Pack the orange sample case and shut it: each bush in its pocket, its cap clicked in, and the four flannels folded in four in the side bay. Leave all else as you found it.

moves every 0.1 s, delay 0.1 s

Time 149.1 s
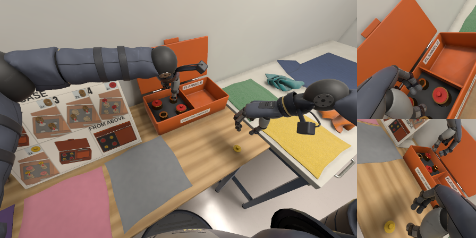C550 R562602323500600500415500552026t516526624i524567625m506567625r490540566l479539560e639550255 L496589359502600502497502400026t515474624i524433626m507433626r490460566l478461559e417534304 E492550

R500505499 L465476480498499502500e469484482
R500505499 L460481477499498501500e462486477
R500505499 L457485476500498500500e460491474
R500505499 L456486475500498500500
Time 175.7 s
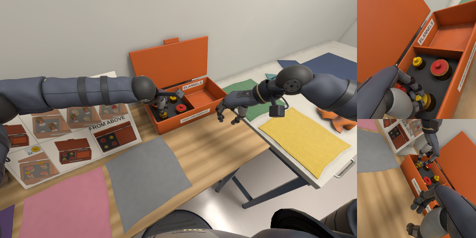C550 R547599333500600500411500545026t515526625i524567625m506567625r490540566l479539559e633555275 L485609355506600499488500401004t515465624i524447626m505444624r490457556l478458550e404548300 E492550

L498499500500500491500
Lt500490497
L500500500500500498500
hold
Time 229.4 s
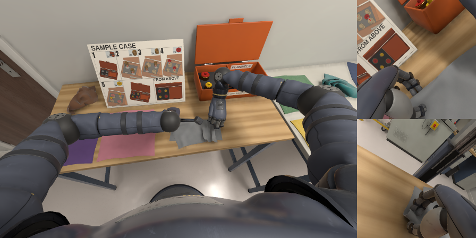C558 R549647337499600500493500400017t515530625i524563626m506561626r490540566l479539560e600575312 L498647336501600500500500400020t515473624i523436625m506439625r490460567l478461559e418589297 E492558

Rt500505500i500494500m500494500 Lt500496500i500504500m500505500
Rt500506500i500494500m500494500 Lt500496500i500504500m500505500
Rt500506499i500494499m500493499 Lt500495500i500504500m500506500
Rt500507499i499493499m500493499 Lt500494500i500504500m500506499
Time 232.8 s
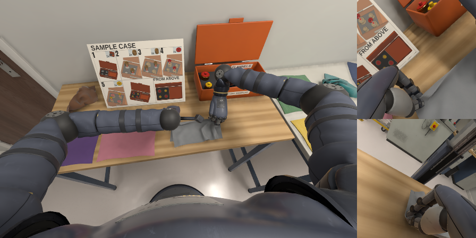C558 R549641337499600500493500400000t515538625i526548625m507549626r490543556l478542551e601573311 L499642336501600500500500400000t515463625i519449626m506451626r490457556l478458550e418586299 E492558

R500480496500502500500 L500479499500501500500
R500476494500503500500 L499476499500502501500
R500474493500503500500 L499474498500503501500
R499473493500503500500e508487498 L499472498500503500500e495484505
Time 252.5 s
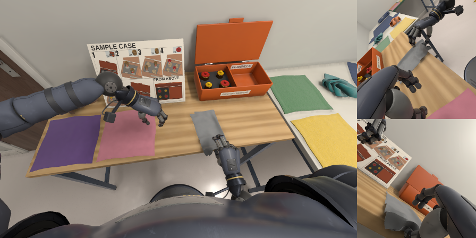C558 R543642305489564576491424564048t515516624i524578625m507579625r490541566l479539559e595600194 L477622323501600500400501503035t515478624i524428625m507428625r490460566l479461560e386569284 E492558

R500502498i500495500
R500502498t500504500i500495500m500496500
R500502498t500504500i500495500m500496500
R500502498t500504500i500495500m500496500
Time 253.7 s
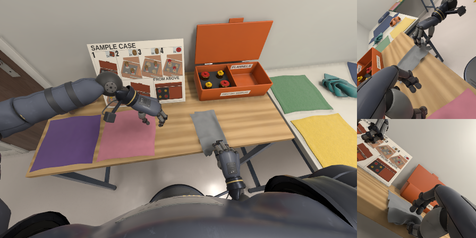C558 R543645303489564576491424564017t515529624i524560625m507563625r490541566l479539559e596599194 L477622323501600500400501503035t515478624i524428625m507428625r490460566l479461560e386569284 E492558

Rt500505500i500495500m500496500
R500502498t500505500i500495500m500496500
R500502498t500505500i500495500m500496500
Rt500505500i500494500m500496500
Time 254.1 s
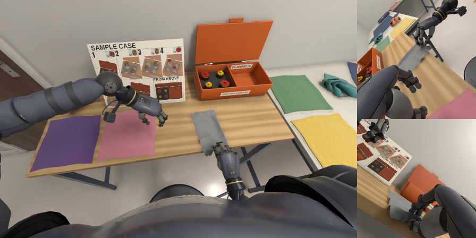C558 R543645302489564576491424564006t515535625i524554626m507559625r490541566l479539559e597599194 L477622323501600500400501503035t515478624i524428625m507428625r490460566l479461560e386569284 E492558

R500501499t500505500i500494499m500495500
Rt500505500i499494499
Rt500506499m500495500
Rt500508499m500495500
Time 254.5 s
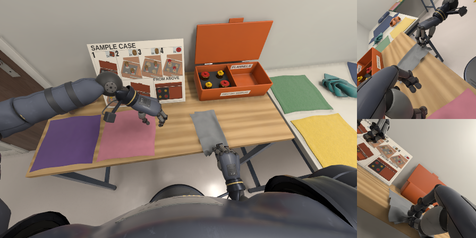C558 R543646302489564576491424564000t515537625i524550626m507554625r490541566l479539559e597599194 L477622323501600500400501503035t515478624i524428625m507428625r490460566l479461560e386569284 E492558

Rt500505499i499498499m500495500
Rt500504499m500494500
Rt501512496i498495498m499495497
Rt503526490i497489496m498490494r500500498l500501498
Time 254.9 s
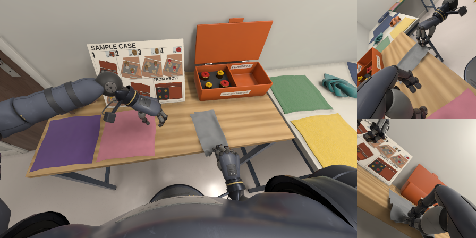C558 R543646302489565576491424564000t514536626i524548625m507550626r490541566l479539559e597599194 L477622323501600500400501503035t515478624i524428625m507428625r490460566l479461560e386569284 E492558

Rt505539482i495484492m498485490r500500497l501500497
Rt506541479i494483491m498483489l501501497
R500497501i493484492r500500497l501501497e502499501
R500492502498500500500i494482491r500500497e499497497
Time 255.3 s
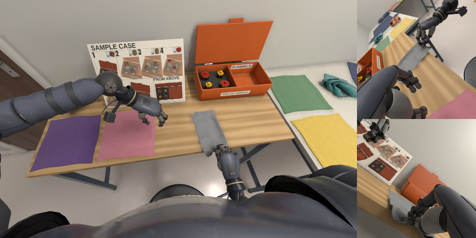C558 R543645302489565576491424564000t514539625i524548625m506551626r490541563l479540556e597599195 L477622323501600500400501503035t515478624i524428625m507428625r490460566l479461560e386569284 E492558

R500487503497500500500t506538480l500500498
R499486503497500500500i493483491r500500497l500500498
R499486503497500500500l500500498
R500486503497500499500r500501497l500501498
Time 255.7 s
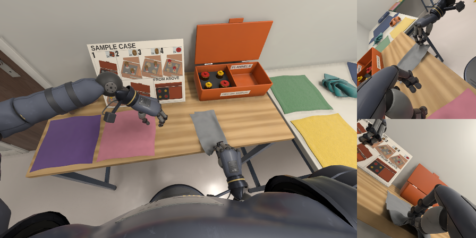C558 R543640303489568573491427567000t514539625i525548625m507551626r490541559l479540553e593598191 L477622323501600500400501503035t515478624i524428625m507428625r490460566l479461560e386569284 E492558

R500486503497500499500l500501498
R500486503498500500500r500501498
R500489502499500500500l500501499
Rr499501499
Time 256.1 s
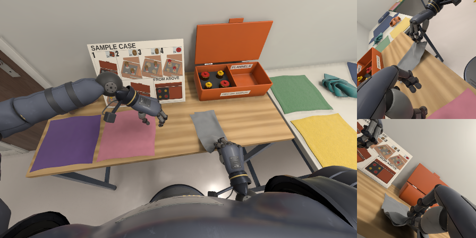C558 R543635304490570570491429570000t514539625i525548625m507551626r490542557l478541551e586597186 L477622323501600500400501503035t515478624i524428625m507428625r490460566l479461560e386569284 E492558

hold
Rr499501499
Rr500501499
Re488501495
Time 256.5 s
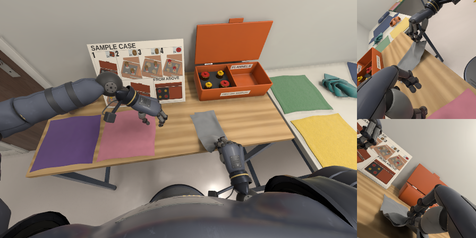C558 R543634305490570570490429570000t514539625i525548625m507551626r490542556l478542551e586597185 L477622323501600500400501503035t515478624i524428625m507428625r490460566l479461560e386569284 E492558

R499499500e474500489
Re469500488
Re474499492
Re480500494
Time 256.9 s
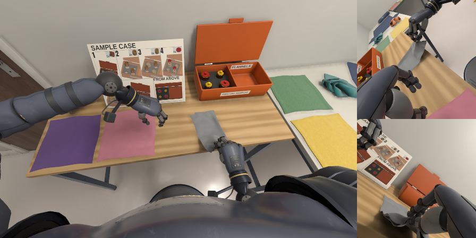C558 R543634305490570570490429570000t514539625i525548625m507551626r490543556l478542551e575597181 L477622323501600500400501503035t515478624i524428625m507428625r490460566l479461560e386569284 E492558

R501501500
Re487500497
hold
Re489499498
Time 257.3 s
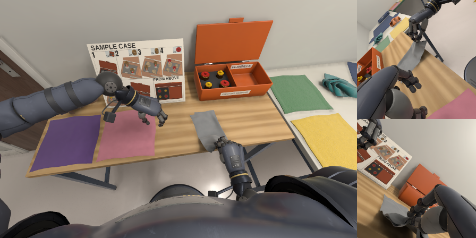C558 R543634305490570570491429570000t514539625i525548625m507551626r490543556l478542551e569596180 L477622323501600500400501503035t515478624i524428625m507428625r490460566l479461560e386569284 E492558

hold
Re491500499
hold
hold
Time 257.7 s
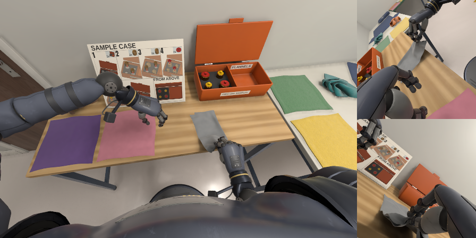C558 R543635305490570570490429570000t514539625i525548625m507551626r490543556l478542551e566596179 L477622323501600500400501503035t515478624i524428625m507428625r490460566l479461560e386569284 E492558

Re493500499
hold
Re492500499
hold
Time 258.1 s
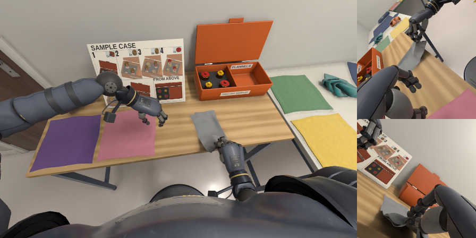C558 R543634305490570570490429570000t514539625i525548625m507551626r490543556l478542551e564596179 L477622323501600500400501503035t515478624i524428625m507428625r490460566l479461560e386569284 E492558

Re493500499
R500499503499500500500
R499497510497500500500
R499494519495500499500
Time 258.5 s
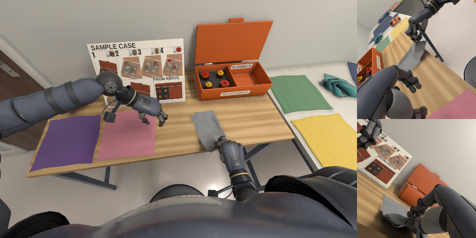C558 R543634306490572569490430571000t514539625i525548625m507551626r490543556l478542551e564598180 L477622323501600500400501503035t515478624i524428625m507428625r490460566l479461560e386569284 E492558

R500492526492500499500e531526528
R500491531491500499500
R500490534491500499500
R500488534491500499500
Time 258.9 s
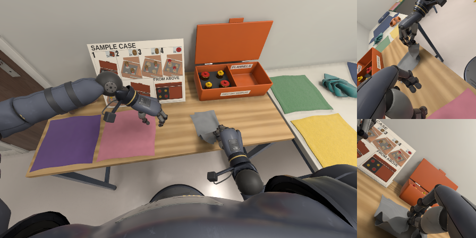C558 R542631319491580560490439579000t514539625i525548625m507551626r490543556l478542551e577611196 L477622323501600500400501503035t515478624i524428625m507428625r490460566l479461560e386569284 E492558

R500487533491500498500
R501485532491500498500
R503483531491500499500
R504481530492500499500
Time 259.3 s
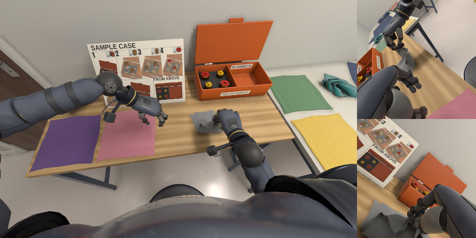C558 R543625332493587549488450586000t514539625i525548625m507551626r490543556l478542551e586622221 L477622323501600500400501503035t515478624i524428625m507428625r490460566l479461560e386569284 E492558

R505479529492500499500
R506477527493500499500
R508476525494500499500
R510475523494500499500
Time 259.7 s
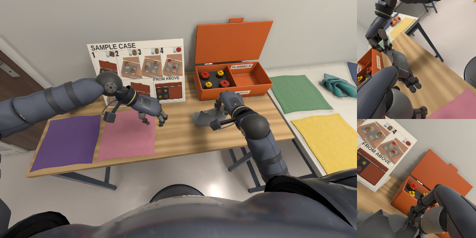C558 R546615343494591540488460591000t514540625i525548625m507551626r490543556l478542551e589624245 L477622323501600500400501503035t515478624i524428625m507428625r490460566l479461560e386569284 E492558

R511474521495500499500
R513474520496500499500
R515473518
R516473515499500500500
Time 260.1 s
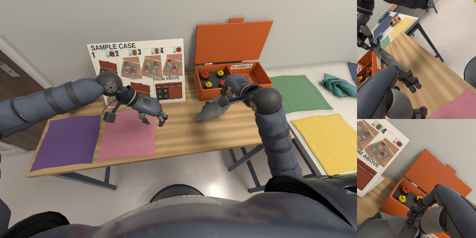C558 R551605352495594535487465593000t514540625i525548625m507551626r490543556l478542551e592621264 L477622323501600500400501503035t515478624i524428625m507428625r490460566l479461560e386569284 E492558

R517473513499500500500
R519474512
R520474512
R521474512
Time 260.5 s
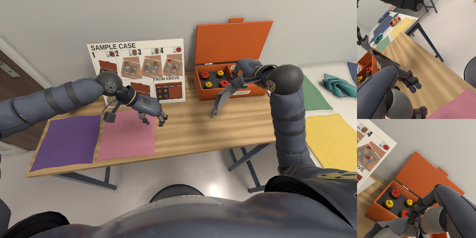C558 R559593357495594533487466593000t514540625i525548625m507551626r490543556l478542551e596615275 L477622323501600500400501503035t515478624i524428625m507428625r490460566l479461560e386569284 E492558

R521474511
R522476510501500500500
R523476510
R524477510
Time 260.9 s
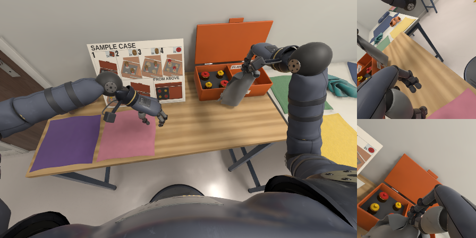C558 R568583362495594534487465593000t514540625i525548625m507551626r490543556l478542551e601609281 L477622323501600500400501503035t515478624i524428625m507428625r490460566l479461560e386569284 E492558

R525478510501501500500
R526479509
R527479509501500500500
R527480509501500500500
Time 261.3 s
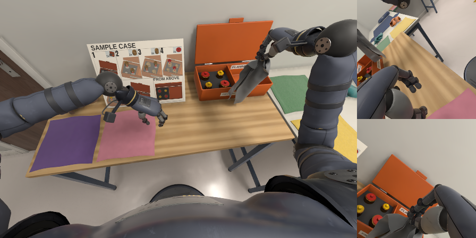C558 R579574366495594535487465593000t514540625i525548625m507551626r490543556l478542551e606602285 L477622323501600500400501503035t515478624i524428625m507428625r490460566l479461560e386569284 E492558

R526481511502500500500
R525482514
R523485519
R521488524501501500500
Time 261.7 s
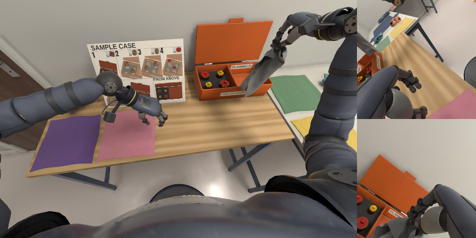C558 R590566372495593536487463592000t514540625i525548625m507551626r490543556l478542551e609595289 L477622323501600500400501503035t515478624i524428625m507428625r490460566l479461560e386569284 E492558

R517492528
R515495529
R512497530500501500500
R510498527
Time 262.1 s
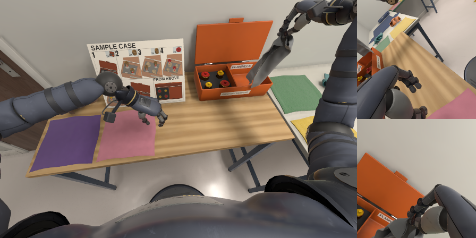C558 R597564384495593537488463592000t514540625i525548625m507551626r490543556l478542551e609589295 L477622323501600500400501503035t515478624i524428625m507428625r490460566l479461560e386569284 E492558

R507499522501501500500
R505499515
hold
hold
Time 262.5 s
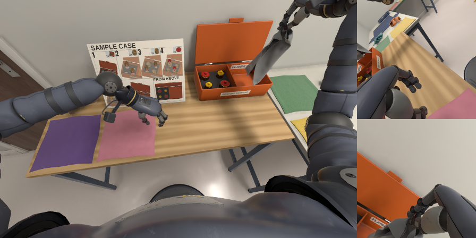C558 R599563391495593537489463592000t514540625i525548625m507551626r490543556l478542551e608587299 L477622323501600500400501503035t515478624i524428625m507428625r490460566l479461560e386569284 E492558

hold
hold
hold
hold
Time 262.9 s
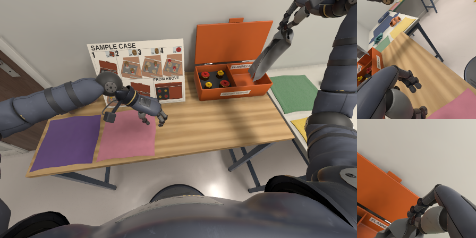C558 R599563391495593537489462592000t514540625i525548625m507551626r490543556l478542551e608587298 L477622323501600500400501503035t515478624i524428625m507428625r490460566l479461560e386569284 E492558

hold
hold
hold
hold
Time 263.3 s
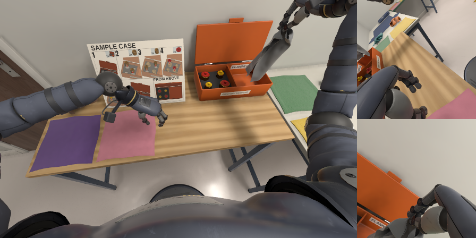C558 R599563391495593537489462592000t514540625i525548625m507551626r490543556l478542551e608587298 L477622323501600500400501503035t515478624i524428625m507428625r490460566l479461560e386569284 E492558

hold
hold
hold
hold
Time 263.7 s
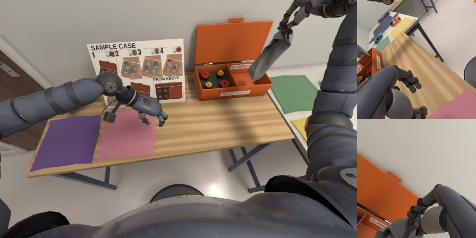C558 R599564391495593537489462592000t514540625i525548625m507551626r490543556l478542551e608587298 L477622323501600500400501503035t515478624i524428625m507428625r490460566l479461560e386569284 E492558

hold
hold
hold
hold
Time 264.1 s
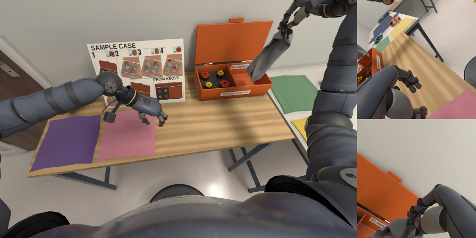C558 R599564391495593537489462592000t514540625i525548625m507551626r490543556l478542551e608587298 L477622323501600500400501503035t515478624i524428625m507428625r490460566l479461560e386569284 E492558

hold
hold
hold
hold
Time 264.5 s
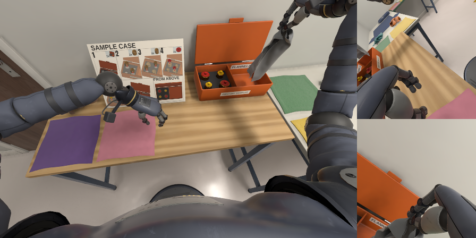C558 R599563391495593537489462592000t514540625i525548625m507551626r490543556l478542551e608587298 L477622323501600500400501503035t515478624i524428625m507428625r490460566l479461560e386569284 E492558

hold
hold
hold
hold
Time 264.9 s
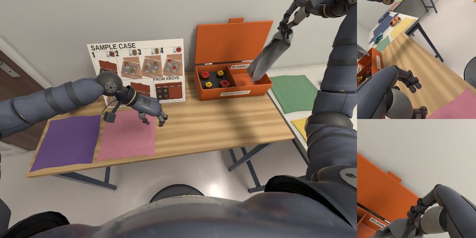C558 R599563391495593537489462592000t514540625i525548625m507551626r490543556l478542551e608587298 L477622323501600500400501503035t515478624i524428625m507428625r490460566l479461560e386569284 E492558

hold
hold
hold
hold
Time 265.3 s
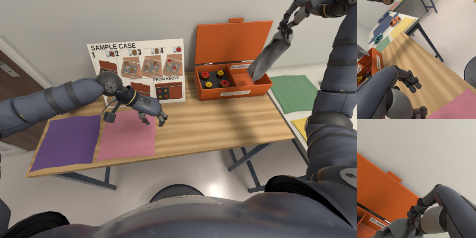C558 R599563391495593537489462592000t514540625i525548625m507551626r490543556l478542551e608587298 L477622323501600500400501503035t515478624i524428625m507428625r490460566l479461560e386569284 E492558

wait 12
R499505504
R499510507
R498514509
R498515509
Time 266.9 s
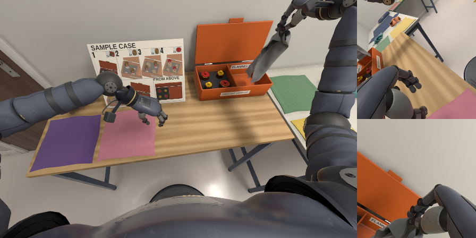C558 R599567394495593537489462592000t514540625i525548625m507551626r490543556l478542551e607588299 L477622323501600500400501503035t515478624i524428625m507428625r490460566l479461560e386569284 E492558

R499516507
R500516505
R500517502
R499517501
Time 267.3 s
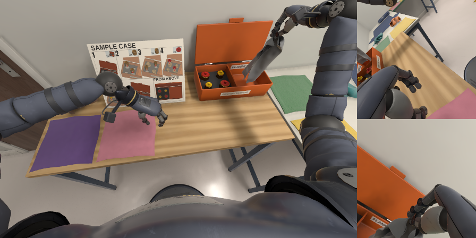C558 R598574396495593537489462592000t514540625i525548625m507551626r490543556l478542551e606591297 L477622323501600500400501503035t515478624i524428625m507428625r490460566l479461560e386569284 E492558

R499518501
R500517502
R500517503
R499517504
